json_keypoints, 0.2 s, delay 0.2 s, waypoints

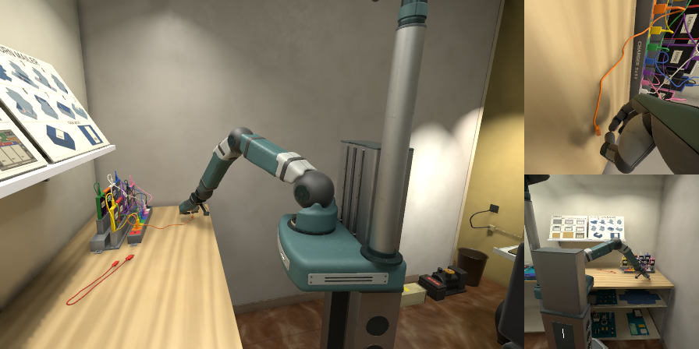R 534 -583 26, -8 -78 -62, 99 3 -15, 0, tips 18 37 106, 19 57 108, 6 44 74. Base. Camera 251 696 501, -6 -98 -20, -100 6 3
{"arm": {"points": [542.8, -488.8, 100.4, 523.8, -582.9, 27.7, 543.5, -582.4, 24.6], "thumb": [17.9, 37.2, 106.4], "index": [18.9, 56.8, 107.9], "middle": [6.3, 43.7, 74.2]}, "base": [0.0, 0.0, 0.000]}

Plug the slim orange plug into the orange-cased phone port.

{"arm": {"points": [544.4, -488.7, 88.7, 524.8, -582.3, 15.5, 545.1, -582.0, 12.5], "thumb": [18.0, 37.3, 106.4], "index": [18.8, 57.0, 108.1], "middle": [6.1, 43.6, 74.9]}, "base": [0.0, 0.0, -0.001]}
